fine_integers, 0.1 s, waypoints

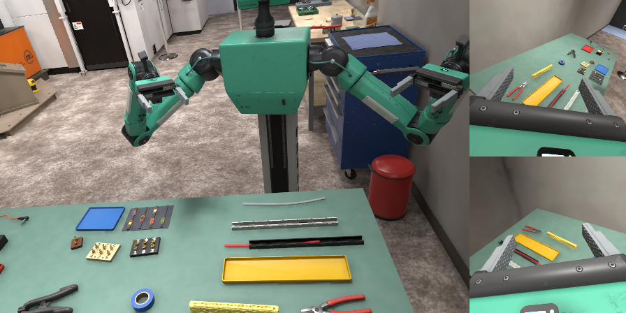R 534 -204 444, 68 69 -23, 73 -67 12, 104. L 497 453 443, 68 -70 -22, -71 -70 3, 104. Camera 1363 268 833, -80 -28 -54, -25 96 -12
53353,-20403,44438,-19622,-9696,-16325,10400,49717,45348,44257,19681,-7949,15525,10400

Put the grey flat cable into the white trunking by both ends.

52061,-17994,40832,-19640,-10257,-15828,9408,49391,43694,39942,19133,-8576,15342,9398
